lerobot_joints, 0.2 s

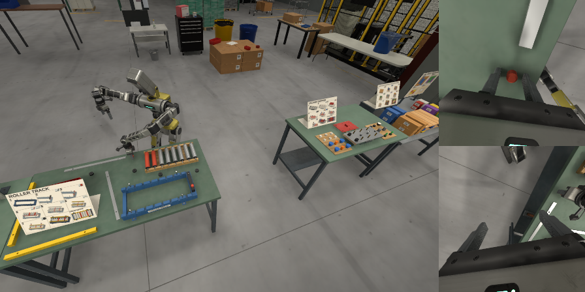R joints 127 70 -96 117 -64 109 -115, 330 -299 316, -1 0 -100, 26 97 0, 110. L joints 89 0 -116 71 -82 65 21, 455 -40 13, 0 -1 -100, -76 -65 0, 46. Torso joints 418. Base. Camera 1254 1074 1314, -67 -22 -71, -35 94 3
{"right_j1.pos": 127.4, "right_j2.pos": 70.4, "right_j3.pos": -96.5, "right_j4.pos": 117.2, "right_j5.pos": -64.5, "right_j6.pos": 109.4, "right_j7.pos": -114.6, "right_grip.pos": 100, "left_j1.pos": 89.3, "left_j2.pos": -0.5, "left_j3.pos": -115.8, "left_j4.pos": 71.3, "left_j5.pos": -81.7, "left_j6.pos": 65.2, "left_j7.pos": 20.8, "left_grip.pos": 42, "t1.pos": 417.5, "forward.pos": 0.0, "left.pos": 0.0, "turn_left.pos": 0.0}

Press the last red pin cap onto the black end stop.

{"right_j1.pos": 127.4, "right_j2.pos": 70.4, "right_j3.pos": -96.5, "right_j4.pos": 117.2, "right_j5.pos": -64.5, "right_j6.pos": 109.4, "right_j7.pos": -114.6, "right_grip.pos": 100, "left_j1.pos": 89.3, "left_j2.pos": -0.5, "left_j3.pos": -115.8, "left_j4.pos": 71.3, "left_j5.pos": -81.7, "left_j6.pos": 65.2, "left_j7.pos": 20.8, "left_grip.pos": 0, "t1.pos": 417.5, "forward.pos": 0.0, "left.pos": 0.0, "turn_left.pos": 0.0}
